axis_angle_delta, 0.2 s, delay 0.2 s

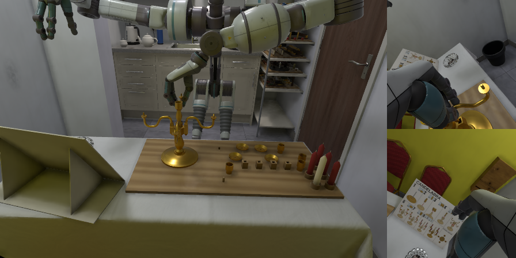R 605 -510 486, 0 0 -100, 100 0 0, 119, tips 21 -14 152, 30 130 154, 6 130 155. L 571 -91 236, 6 1 -100, -15 99 0, 3, tips 22 -46 153, 33 -69 155, 10 -69 154. Base. Camera 1419 96 565, -88 -14 -46, -16 99 1

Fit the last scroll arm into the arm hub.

right position: 0.0 0.0 0.0; index: 0.0 0.0 0.0; middle: 0.0 0.0 0.0
left position: 0.0 -0.1 -0.8; rotation: 0.00 0.68 0.74 0.9; gripper: 0.0; thumb: 0.4 -2.6 -1.0; index: -0.2 1.4 -0.5; middle: -0.2 1.1 -0.6
base: 0.0 0.0 0.0
